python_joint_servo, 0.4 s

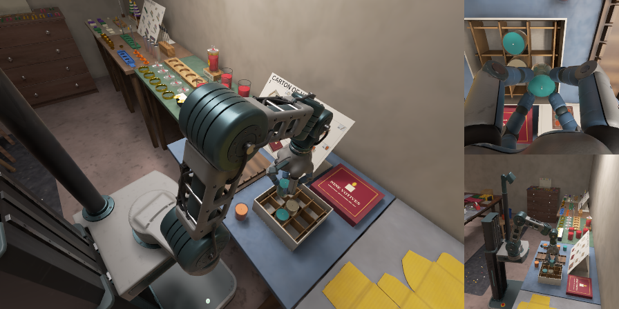R joints 79 -77 8 111 0 61 -43, 433 -175 137, 0 0 -100, 75 66 0, 40, tips 0 -29 157, 29 0 157, 0 29 156, -29 0 157. Torso joints 542. Base. Camera 18 -337 694, 48 49 -73, 74 -67 4
arm.servo_j([1.375, -1.336, 0.146, 1.938, -0.008, 1.056, -0.756])
arm.gripper.move(0.040)
arm.move_thumb(0.000, -0.029, 0.157)
arm.move_index(0.029, 0.000, 0.157)
arm.move_middle(0.000, 0.029, 0.156)
arm.move_ring(-0.029, 0.000, 0.157)
torso.move(0.542)
base.move(0.000, 0.000, 0.000)

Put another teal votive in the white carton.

arm.servo_j([1.369, -1.343, 0.198, 1.986, 0.014, 0.961, -0.752])
arm.gripper.move(0.025)
arm.move_thumb(0.000, -0.019, 0.152)
arm.move_index(0.014, -0.001, 0.150)
arm.move_middle(-0.001, 0.013, 0.149)
arm.move_ring(-0.015, 0.000, 0.151)
